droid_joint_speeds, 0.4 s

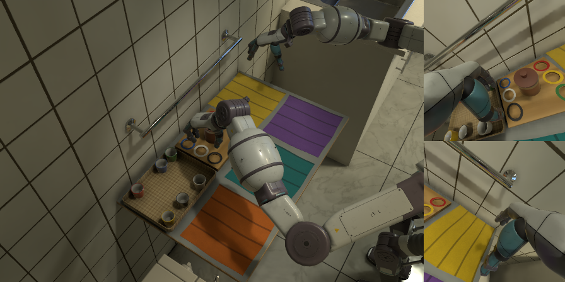R joints 85 38 -52 99 -140 84 -134, 833 -160 166, 0 0 -100, 100 0 0, 119, tips 21 -14 152, 30 130 154, 6 130 155. L joints 77 46 -44 97 42 -78 39, 838 303 136, -1 0 -100, -100 -7 1, 64, tips 21 -16 153, 30 -100 155, 6 -100 154. Torso joints 445. Base. Camera 310 1066 1278, 35 -52 -78, -85 -52 -2

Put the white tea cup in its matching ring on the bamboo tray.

[0.00, 0.00, 0.00, 0.00, 0.00, 0.00, 0.00, 0.00, 0.000, 0.000, 0.000, 0.000, 0.000, 0.000, 0.000, 0.000, 0.000, -0.15, 0.22, 0.10, 0.04, 0.13, 0.16, -0.14, 0.46, 0.000, 0.000, 0.000, 0.000, 0.000, 0.000, 0.000, 0.000, 0.000, 0.000, 0.000, 0.000, 0.000]
